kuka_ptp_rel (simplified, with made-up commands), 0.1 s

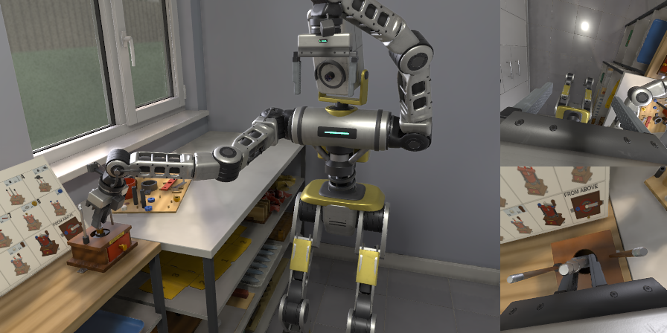R joints 78 6 71 53 96 75 34, 516 -597 112, 0 -47 -88, -100 -2 0, 20. L joints 147 -3 -116 42 -32 115 -134, 404 13 485, 0 0 -100, 0 -100 0, 110. Torso joints 358. Base. Camera 1306 192 624, -88 -35 -33, -36 93 -3

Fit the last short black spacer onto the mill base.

R: PTP_REL {A1 0.69, A2 -0.03, A3 -0.30, A4 0.18, A5 -0.31, A6 0.59, A7 -0.32}
L: PTP_REL {A1 0.04, A2 0.08, A3 0.01, A4 0.13, A5 0.01, A6 -0.05, A7 0.03}
